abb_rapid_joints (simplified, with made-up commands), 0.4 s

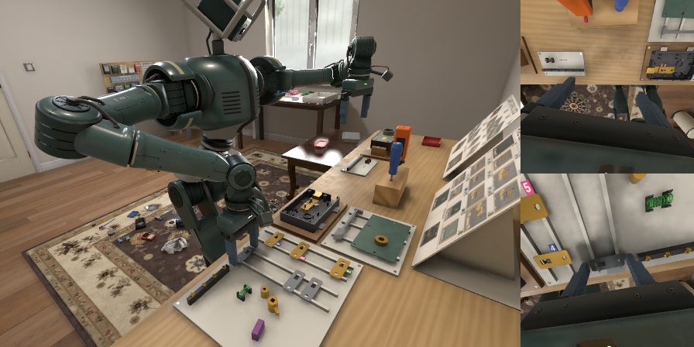R joints 95 67 -122 123 -103 67 -122, 348 -285 20, -1 0 -100, 0 -100 0, 66. L joints 89 55 -69 114 -82 109 -133, 401 237 246, -1 0 -100, -22 -98 0, 110. Torso joints 383. Base. Camera 699 -649 454, -57 71 -42, 79 61 -3
T_ROB_R: MoveAbsJ [95.2,66.6,-121.6,122.6,-103.3,66.8,-122.0], v10, fine, tool0;
T_ROB_R: g_MoveTo 66.2;
T_ROB_L: MoveAbsJ [89.3,54.9,-69.2,113.6,-81.6,109.0,-132.5], v10, fine, tool0;
T_ROB_L: g_MoveTo 110.0;
Set_torso [383.4];
Set_base [0.0,0.0,0.0];

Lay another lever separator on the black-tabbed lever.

T_ROB_R: MoveAbsJ [96.8,66.1,-123.9,122.8,-103.5,65.6,-121.5], v30, fine, tool0;
T_ROB_L: MoveAbsJ [89.4,54.9,-69.2,113.6,-81.5,109.1,-132.5], v10, fine, tool0;
Set_base [0.0,-0.1,0.0];
